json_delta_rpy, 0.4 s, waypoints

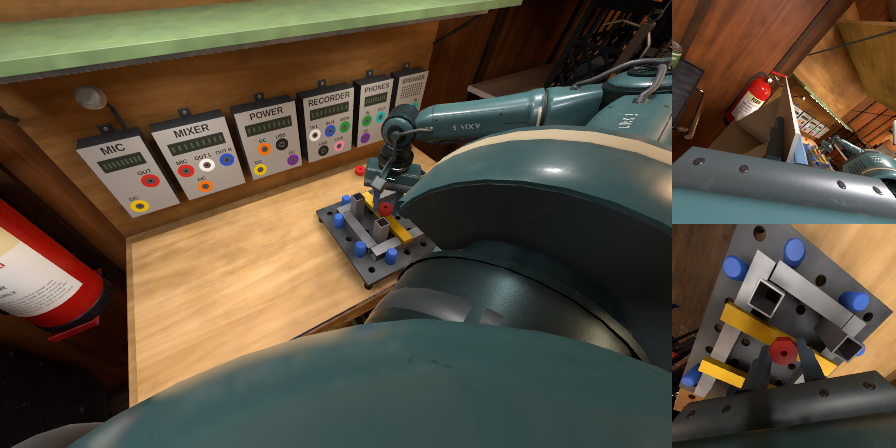R 290 -477 106, 0 0 -100, 90 43 0, 35. L 293 539 408, 70 -71 -1, -62 -62 48, 3. Base. Head -49 48. Camera 81 -59 551, 44 -50 -74, -75 -66 0

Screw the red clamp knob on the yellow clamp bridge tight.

{"right": {"position": {"x": 0.6, "y": 0.6, "z": -1.1}, "rotation": {"roll": 0.0, "pitch": 0.0, "yaw": -51.0}, "grip": 0.23}, "left": {"position": {"x": 0.1, "y": -0.3, "z": 0.8}, "rotation": {"roll": -0.7, "pitch": -0.4, "yaw": 0.0}, "grip": 0.00}}
